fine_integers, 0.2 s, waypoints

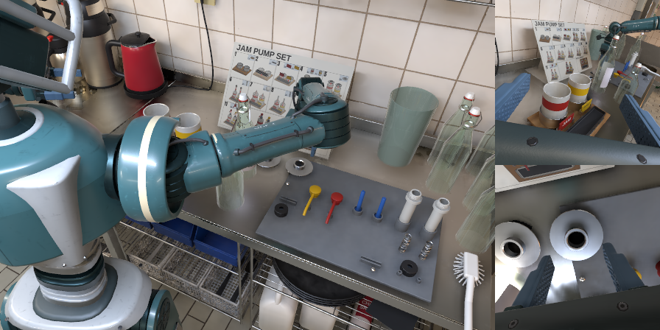R 470 -500 92, 0 0 -100, -34 -94 0, 60. L 498 167 273, 24 -97 -10, -97 -24 -1, 110. Base. Camera -400 -401 819, 73 6 -68, 7 -100 0
46994,-50012,9208,-30912,5333,-22,6022,49829,16745,27339,14596,-11605,13355,11000,0,0,0

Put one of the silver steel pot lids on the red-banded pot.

47043,-50000,8671,-30920,5376,-39,6022,49826,16752,27317,14597,-11605,13355,11000,0,-4,0
